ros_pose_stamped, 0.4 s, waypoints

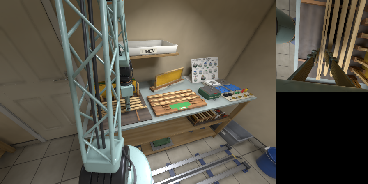R -108 -417 60, 0 0 -100, -2 -100 0, 25. Base. Head -106 37. Camera -44 126 629, -22 -77 -60, -96 27 0
pose: {position: {x: -0.1081, y: -0.4169, z: 0.0596}, orientation: {x: 1.000, y: -0.011, z: -0.001, w: 0.000}}
gripper: {position: 0.0253}
base: {forward: 0.0000, left: 0.0000, turn_left: 0.000}
head: {pan: -1.846, tilt: 0.647}

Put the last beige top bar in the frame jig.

pose: {position: {x: -0.1083, y: -0.4165, z: 0.0442}, orientation: {x: 1.000, y: -0.011, z: -0.001, w: 0.001}}
base: {forward: -0.0001, left: 0.0001, turn_left: 0.000}
